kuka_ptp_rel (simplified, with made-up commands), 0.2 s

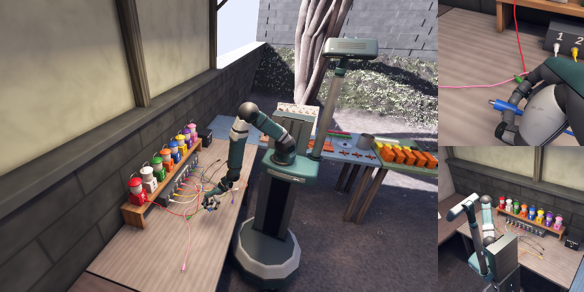R joints 40 43 134 -38 56, 440 -274 863, 53 20 -82, 14 -98 -15, 1, tips 18 35 106, 19 58 107, 6 45 62. Torso joints 688. Base. Camera 1144 123 1752, -77 -38 -51, -45 89 2

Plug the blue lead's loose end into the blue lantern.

PTP_REL {A1 4.68, A2 -8.42, A3 1.95, A4 9.30, A5 6.76}
GRIP(0.0)
SET_thumb({thumb_x 0.0, thumb_y 2.0, thumb_z -1.0})
SET_index({index_x 0.1, index_y -3.0, index_z -1.7})
